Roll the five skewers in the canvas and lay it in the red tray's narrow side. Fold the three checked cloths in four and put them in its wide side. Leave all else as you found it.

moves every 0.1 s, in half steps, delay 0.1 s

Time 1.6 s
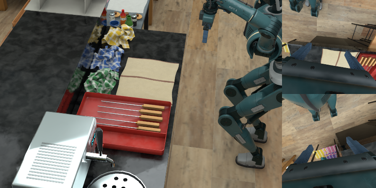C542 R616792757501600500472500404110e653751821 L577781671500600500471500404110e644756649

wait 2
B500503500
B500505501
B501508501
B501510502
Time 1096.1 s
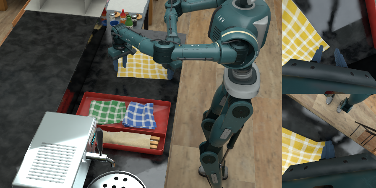C542 R537837654500600500560500420000e542780730 L474822655500600500420500440038e522755599

R500482500500502500508 L501508506
R500486500500512500500 L502512508500496500500
R499488502500520500508 L499512509
R499490504498524499500 L499514509500496500500
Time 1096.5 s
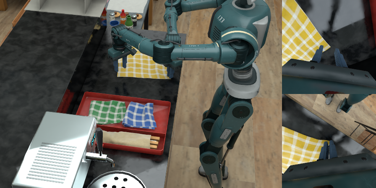C542 R537834654500600500557500418006e541779730 L474824656500600500422500437038e522756600

R500492507500526500505e500496507 L500514510
R499494509500524500500e500494507 L502516511499496502500
R499494509500524500506 L502514508
R499494509500524500500 L502514508500496500500
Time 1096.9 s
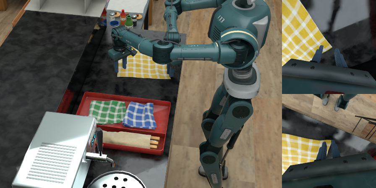C542 R536832656500600500541500409016e541778731 L474828659500600500424500435038e522758603

R498496511500524500505 L500514510
R498496511500524500500 L500514510500496500500
R499496512500526500506 L500514507
R500496510500526500500 L500512507500496500500
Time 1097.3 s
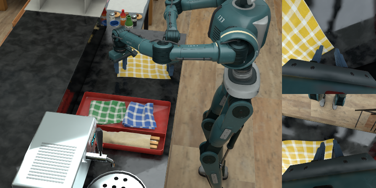C542 R536831658500600500523500403027e542779733 L474831661500600499426500433038e522760605

R500496507500524500505 L500510507
R498498506500524500500 L500508507500496500500
R498498506500522500500 L499506504
R501498503500514500500
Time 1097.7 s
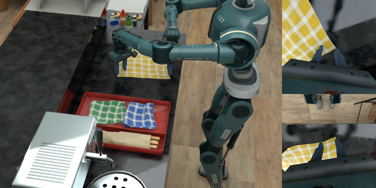C542 R536830660500600500504500400038e542779735 L474833662500600499427500431038e522761607

L500502500
hold
hold
R497506501500490500500 L500502500
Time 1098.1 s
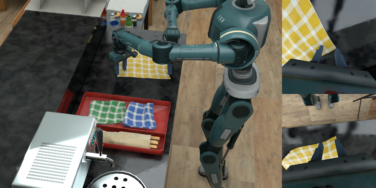C542 R536830660500600500497500400038e542780735 L474834662500600499428500431038e522761607

R496512499500482500500 L500504500
R494518498500478500500 L500508500
R495520497500478500500 L502508501
R495518497500480500500 L502508501
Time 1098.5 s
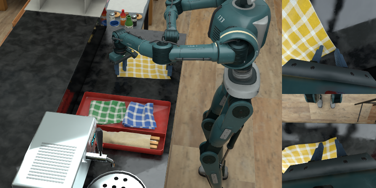C542 R535833660500600500511500401038e543780735 L474835662500600499428500431038e522762607

R496516499500480500500 L500508500
R497514501500488500500 L500508500
R499510502 L500506500
R500508500 L500506500
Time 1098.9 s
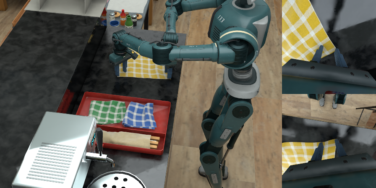C542 R534836660500600500522500402038e543781735 L474836662500600499428500431038e522763608

R500508500 L500506500
R500508500 L500506500
L500504500
R500504500 L500504500
Le500496500
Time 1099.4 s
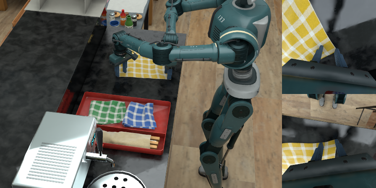C542 R534837660500600500522500402038e543782735 L474837662500600499428500431038e522764608

Re499498502
L500504500500500500500
hold
R502504501500500500495 L500504500500500500495
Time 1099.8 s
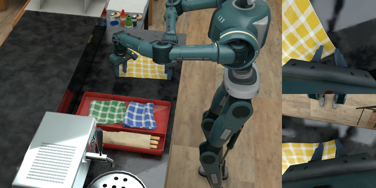C542 R534837660500600500522500402038e543782735 L474837662500600500428500431038e522763608

L502504501
R501504503500500500495 L502504501500500500496
R499504504500500500495 L503504502
R498504506500500500495 L503504502500500500495
